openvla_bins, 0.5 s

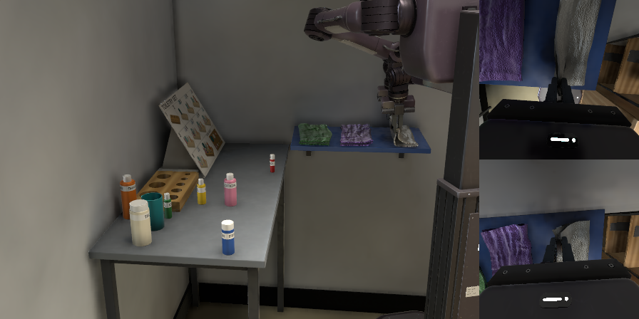R 595 -172 2158, 8 86 50, 99 0 -14, 10. L 569 -111 1981, 12 86 50, 99 -5 -16, 7. Base. Camera 688, -2 -95 -32

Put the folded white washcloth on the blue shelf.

118 146 136 129 130 125 12 118 147 136 129 127 130 12 128 128 128
